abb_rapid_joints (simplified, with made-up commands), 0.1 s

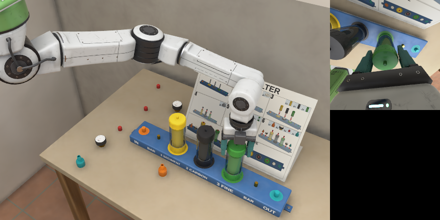R joints 30 78 96 60 -83 -79 69, 593 -535 155, 0 0 -100, 35 -94 0, 68. Torso joints 503. Base. Camera -144 -689 1002, 65 35 -68, 45 -89 -3
MoveAbsJ [29.9,78.3,95.7,59.6,-82.9,-79.4,69.0], v10, fine, tool0;
g_MoveTo 68.3;
Set_torso [503.2];
Set_base [0.0,0.0,0.0];

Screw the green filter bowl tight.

MoveAbsJ [29.9,78.5,96.2,59.5,-83.4,-79.0,53.1], v20, fine, tool0;
g_MoveTo 55.3;
